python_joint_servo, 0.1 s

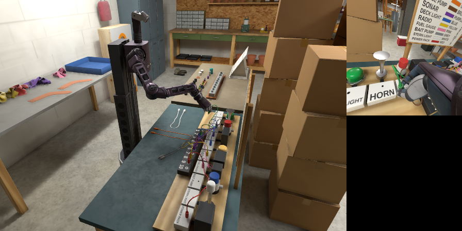R joints 40 44 -40 83 24 -62 87, 620 -303 137, 33 29 -90, 65 -76 0, 3, tips 12 28 105, 13 49 106, 6 38 53, -9 36 48, -18 35 43. Torso joints 743. Base. Camera 601 -1607 838, -15 85 -50, 99 17 -2
arm.servo_j([0.695, 0.764, -0.694, 1.449, 0.424, -1.088, 1.511])
arm.gripper.move(0.003)
arm.move_thumb(0.012, 0.028, 0.105)
arm.move_index(0.013, 0.049, 0.106)
arm.move_middle(0.006, 0.038, 0.053)
arm.move_ring(-0.009, 0.036, 0.048)
arm.move_little(-0.018, 0.035, 0.043)
torso.move(0.743)
base.move(0.000, 0.000, 0.000)

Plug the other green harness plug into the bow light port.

arm.servo_j([0.710, 0.660, -0.693, 1.395, 0.346, -0.981, 1.629])
arm.gripper.move(0.000)
arm.move_thumb(0.014, 0.047, 0.098)
arm.move_index(0.016, 0.030, 0.098)
arm.move_ring(-0.009, 0.036, 0.047)
arm.move_little(-0.018, 0.034, 0.044)
